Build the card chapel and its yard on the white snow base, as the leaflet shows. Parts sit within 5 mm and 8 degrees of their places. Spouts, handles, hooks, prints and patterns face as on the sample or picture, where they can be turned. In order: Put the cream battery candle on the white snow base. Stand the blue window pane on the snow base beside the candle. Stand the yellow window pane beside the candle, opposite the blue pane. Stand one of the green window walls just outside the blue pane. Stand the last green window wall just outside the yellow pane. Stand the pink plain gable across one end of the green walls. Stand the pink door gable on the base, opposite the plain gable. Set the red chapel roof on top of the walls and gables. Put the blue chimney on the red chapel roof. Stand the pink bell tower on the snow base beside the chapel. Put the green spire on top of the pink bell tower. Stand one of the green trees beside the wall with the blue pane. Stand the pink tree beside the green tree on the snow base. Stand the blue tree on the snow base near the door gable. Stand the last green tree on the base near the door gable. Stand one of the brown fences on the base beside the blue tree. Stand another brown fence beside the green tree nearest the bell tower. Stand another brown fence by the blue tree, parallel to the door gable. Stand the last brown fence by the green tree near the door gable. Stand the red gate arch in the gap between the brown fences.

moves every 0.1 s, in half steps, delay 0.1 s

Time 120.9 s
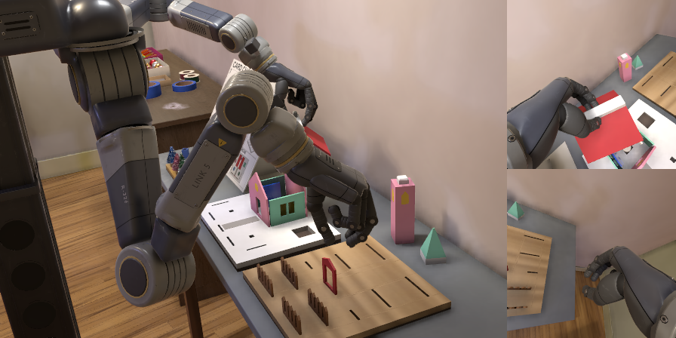C523 R523602432499600500600501492014t515532624i524561625m506562625r490541566l478539560e454614437 L516603566500596473400500500016t516469624i524438625m507438626r490457556l478458551e436538635

L485496493500538500500
L485498493500538500500
L484498491499538498500
L482498492500538500500
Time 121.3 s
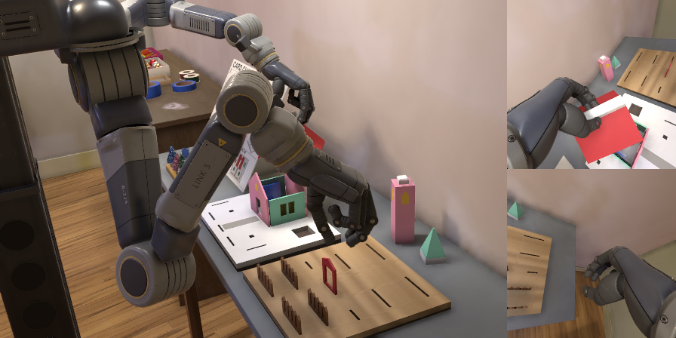C523 R523602432500600500600500493014t515532624i524561625m506562625r490541566l478539560e454614437 L513603564492596474404500528016t516469624i524438625m507438626r490457556l478458551e434541637

L483498494500538500500e504530501
L485498493500538500500
L484498491500538500500
L484498491500538500500
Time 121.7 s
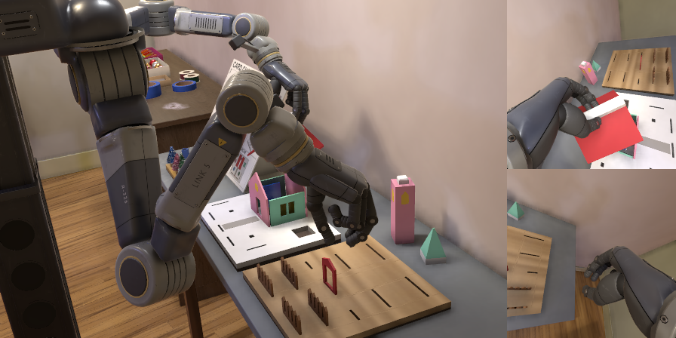C523 R523602432500600500600500493014t515532624i524561625m506562625r490541566l478539560e454613437 L509603562485596477416500554016t516469624i524438625m507438626r490457556l478458551e434548637

L484500491500538500500
L484502491500538500500e521520488
L485506493500538500500e521514488
L483512494500538500500
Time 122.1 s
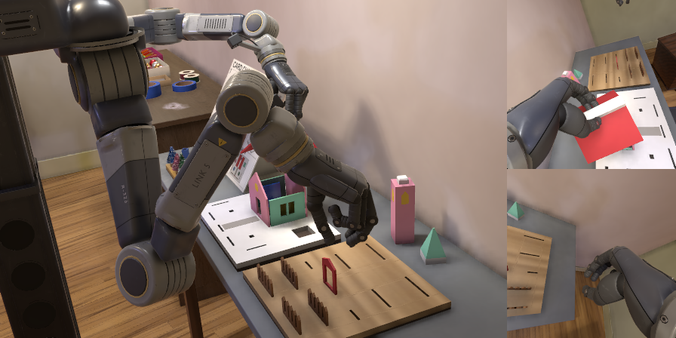C523 R523602432500600500600500493014t515532624i524561625m506562625r490541566l478539560e454613437 L506603561479596482435500576016t516469624i524438625m507438626r490457556l478458551e437554635

L484522491500538500500
L484536491500536500500
L487552494500528500500
L490562495500518500500e510528488
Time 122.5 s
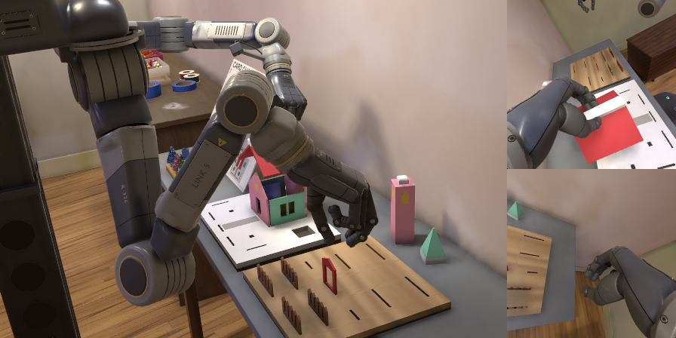C523 R523602432500600500600500493014t515532624i524561625m506562625r490541566l478539560e454613437 L503610559474596488458500591016t516469624i524438625m507438626r490457556l478458551e442559631

L493552498
L496534501
L498516501
L498502501501500497500
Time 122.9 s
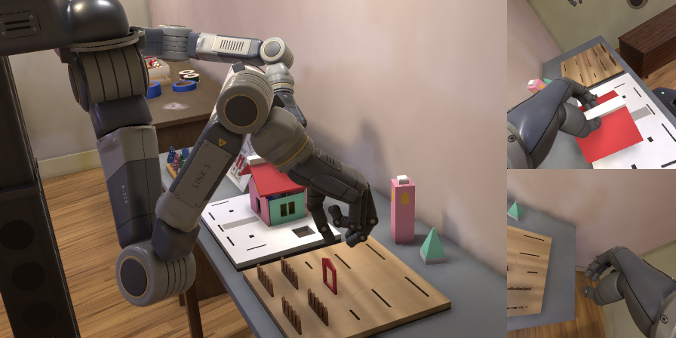C523 R523602432499600500600501493014t515532624i524561625m506562625r490541566l478539560e454613437 L502620559473596490463500593016t516469624i524438625m507438626r490457556l478458551e443565629

L497498499
L498498501500500500500
hold
hold
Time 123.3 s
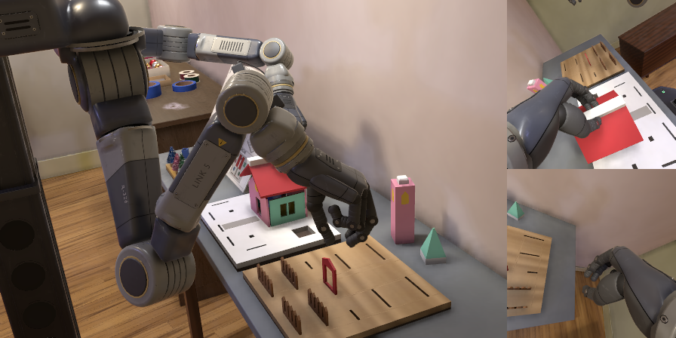C523 R523602432500600500600500493014t515532624i524561625m506562625r490541566l478539560e454613437 L502620559474596490463500593016t516469624i524438625m507438626r490457556l478458551e443565629

L497500499499500498500
L497502499500500494500
L497504499500500494500
L497502499500500494500
hold
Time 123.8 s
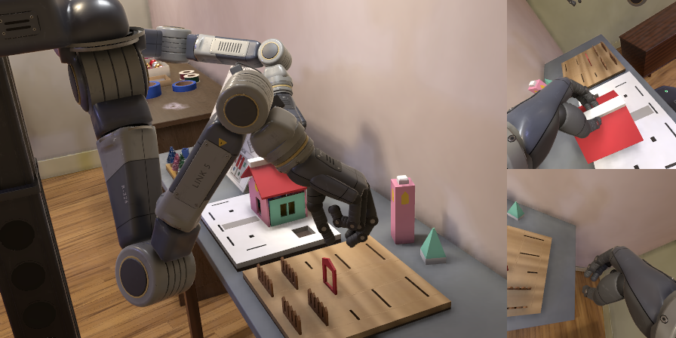C523 R523602432500600500600501493014t515532624i524561625m506562625r490541566l478539560e454613437 L502620559477597490463501593016t516469624i524438625m507438626r490457556l478458551e442566630

L498500501
Lt501492498m499505498
hold
hold
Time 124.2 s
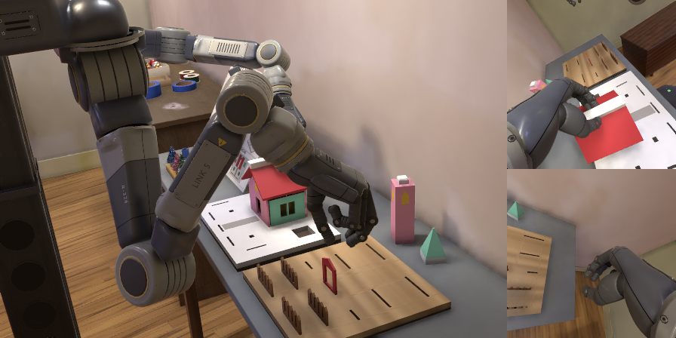C523 R523602432500600500600501493014t515532624i524561625m506562625r490541566l478539560e454613437 L502621559479597490463502593016t516469624i524438625m507438625r490457556l478458551e441566630

L498500501
L498502501
L498504501
hold
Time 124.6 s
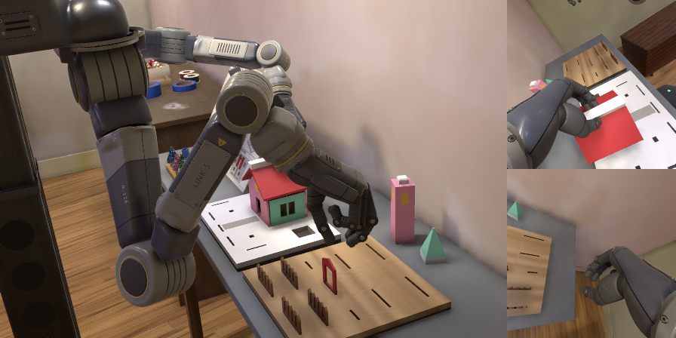C523 R523602432500600500600500493014t515532624i524561625m506562625r490541566l478539560e454613437 L502621559479597490463502593016t516469624i524438625m506438625r490457556l478458551e442567630

L496502501
L496504499
L497504499
L498504501
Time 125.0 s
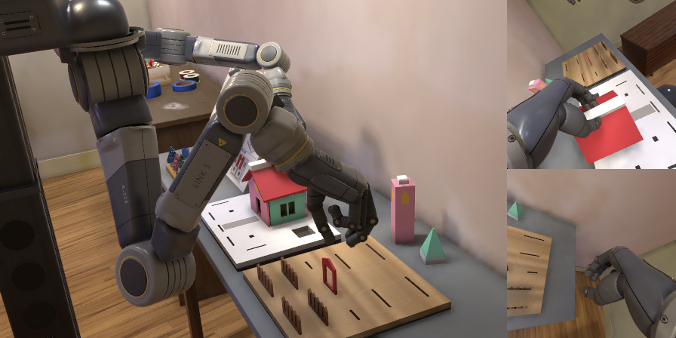C523 R523602432500600500600501493014t515532624i524561625m506562625r490541566l478539560e454613437 L502622559479597490463502593016t516469624i524438625m506438625r490457556l478458551e441567630

L498506501
L498506501
L498504501
hold
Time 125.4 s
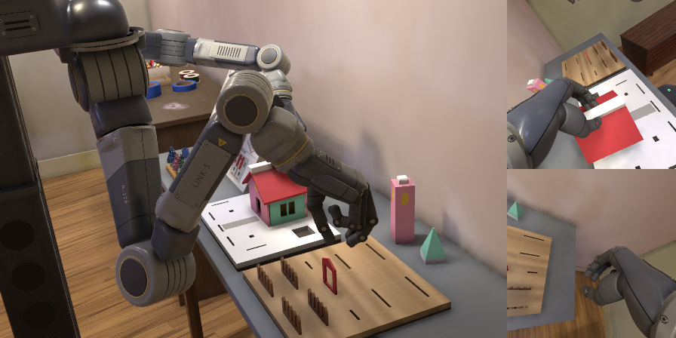C523 R523602432500600500600501493014t515532624i524561625m506562625r490541566l478539560e454613437 L502623559479597490463502593016t516469624i524438625m506438625r490457556l478458551e441568630

hold
hold
L497502499500502500500
L497504499501504502500
hold
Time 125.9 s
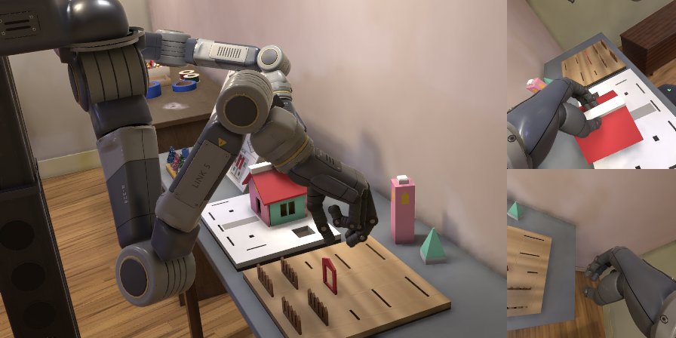C523 R523602432500600500600500493014t515532624i524561625m506562625r490541566l478539560e454613437 L502624559478597490463502593016t516469624i524438625m506438625r490457556l478458551e441568629

Lt500491498i499504499
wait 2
Lt500496499i500502499m500502499
Lt501500500i501500500m500501500
L498498501t500502500i500499500m500498500
Lt500503500i500497500m500497500
L497496499t500504500i500496500m500496500
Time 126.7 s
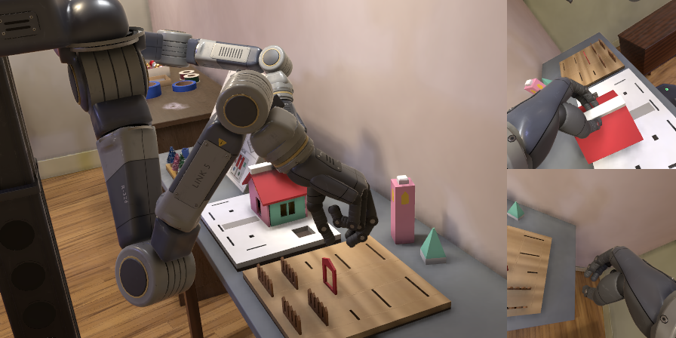C523 R523602432500600500600501493014t515532624i524561625m506562625r490541566l478539560e454613437 L502624559477597491465501594019t516471624i524437625m506437625r490457556l478458551e442568629

Lt500504500i500495500m500494500r500501502l500501501
Lr500502506l501502505
L498498501i500497500r500501504l500501504
Lt499501500r500503504l501502504
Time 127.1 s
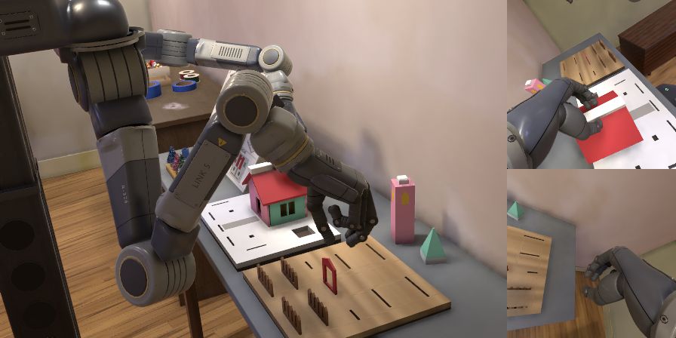C523 R523602432500600500600500493014t515532624i524561625m506562625r490541566l478539560e454613437 L502624558477597490465501593028t516475624i524432625m507431625r490459559l479460553e442568629

Lr500501505l500501504
L498496501
L496486501l500499503
L496470501r500500502l501500502e502480506
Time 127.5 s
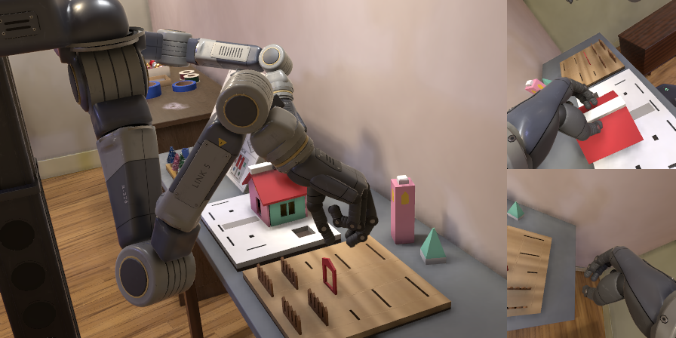C523 R523602432500600500600501493014t515532624i524561625m506562625r490541566l478539560e454613437 L502623559477597490465501593030t515476624i524431625m507431625r490460565l478461558e442568629

L494448507499496498500e494468513
L487438517501490497500m500499500r500500501
L474464535501478497500
L465498551501468497500
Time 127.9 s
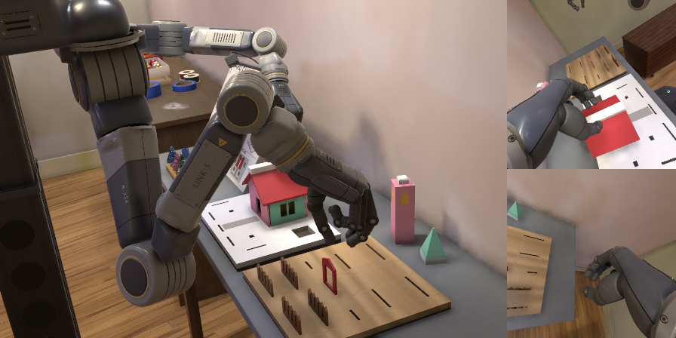C523 R523602432499600500600501493014t515532624i524561625m506562625r490541566l478539560e454613437 L501613561479597490459501591030t515476624i524431625m507430625r490460566l479461560e440562632

L462514559501462497500e414498534
L462516559502462499500e414496527
L462516559502462499500e412496522
L464518558503462497500e412496515
